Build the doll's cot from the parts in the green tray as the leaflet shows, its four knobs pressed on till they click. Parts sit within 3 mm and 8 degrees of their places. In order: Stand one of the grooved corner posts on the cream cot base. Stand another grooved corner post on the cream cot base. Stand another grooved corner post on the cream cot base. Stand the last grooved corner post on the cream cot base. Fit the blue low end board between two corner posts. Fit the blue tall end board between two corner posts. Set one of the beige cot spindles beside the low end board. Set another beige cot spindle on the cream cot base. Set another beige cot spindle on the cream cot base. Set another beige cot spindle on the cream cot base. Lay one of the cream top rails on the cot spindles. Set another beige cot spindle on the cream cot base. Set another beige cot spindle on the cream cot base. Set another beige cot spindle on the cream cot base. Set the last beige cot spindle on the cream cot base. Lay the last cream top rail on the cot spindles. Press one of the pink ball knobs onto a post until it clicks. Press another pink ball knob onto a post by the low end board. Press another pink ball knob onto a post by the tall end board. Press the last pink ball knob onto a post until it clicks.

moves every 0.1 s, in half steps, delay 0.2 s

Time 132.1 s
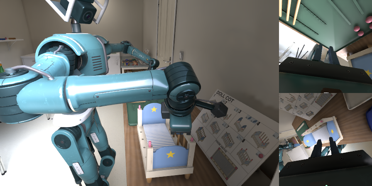C521 R531566354520580556489559420025e446527318 L507602525469594484552503415022e468526577

L471558589500530502500
L471558589498530502500e478504509
L473560583498528500500
L479560571500524500500
L484556549500518500500
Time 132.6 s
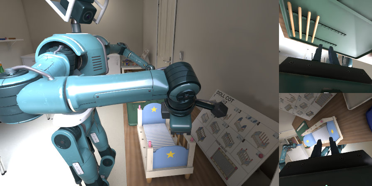C521 R531566354520580556489559420025e446527318 L498618551463593492524501403022e459529581

L493546524
L500530506
L502514498
hold
hold
